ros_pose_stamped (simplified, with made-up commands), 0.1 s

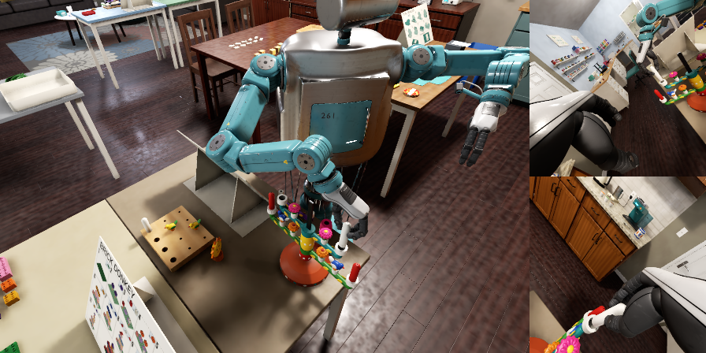R 529 -84 1046, 1 0 -100, 65 76 0, 13, tips 15 32 124, 21 59 125, 4 60 125. L 402 252 1145, 21 -15 -97, -79 56 -26, 59, tips 15 -10 125, 22 -84 126, 4 -84 126. Base. Camera 959 -301 1628, -74 4 -67, 8 100 -3
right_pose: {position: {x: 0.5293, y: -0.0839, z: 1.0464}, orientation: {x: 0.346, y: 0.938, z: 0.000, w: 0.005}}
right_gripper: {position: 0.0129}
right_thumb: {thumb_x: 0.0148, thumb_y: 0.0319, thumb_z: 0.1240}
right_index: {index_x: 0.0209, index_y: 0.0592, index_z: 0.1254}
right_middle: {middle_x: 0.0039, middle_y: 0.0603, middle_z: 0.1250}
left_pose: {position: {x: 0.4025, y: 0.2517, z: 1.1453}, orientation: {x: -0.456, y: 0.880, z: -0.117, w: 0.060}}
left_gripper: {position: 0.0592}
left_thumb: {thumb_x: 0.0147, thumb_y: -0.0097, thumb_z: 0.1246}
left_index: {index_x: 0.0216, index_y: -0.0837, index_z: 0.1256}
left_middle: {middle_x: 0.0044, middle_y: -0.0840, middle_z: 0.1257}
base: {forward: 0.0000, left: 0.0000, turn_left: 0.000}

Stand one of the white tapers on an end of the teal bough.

right_pose: {position: {x: 0.5293, y: -0.0843, z: 1.0460}, orientation: {x: 0.346, y: 0.938, z: -0.002, w: 0.004}}
right_gripper: {position: 0.0000}
right_thumb: {thumb_x: 0.0152, thumb_y: 0.0393, thumb_z: 0.1221}
right_index: {index_x: 0.0211, index_y: 0.0543, index_z: 0.1232}
right_middle: {middle_x: 0.0045, middle_y: 0.0571, middle_z: 0.1234}
left_pose: {position: {x: 0.4024, y: 0.2517, z: 1.1452}, orientation: {x: -0.456, y: 0.880, z: -0.117, w: 0.060}}
left_gripper: {position: 0.0597}
left_thumb: {thumb_x: 0.0148, thumb_y: -0.0092, thumb_z: 0.1246}
left_index: {index_x: 0.0215, index_y: -0.0839, index_z: 0.1256}
left_middle: {middle_x: 0.0044, middle_y: -0.0838, middle_z: 0.1257}
base: {forward: 0.0000, left: 0.0001, turn_left: 0.000}
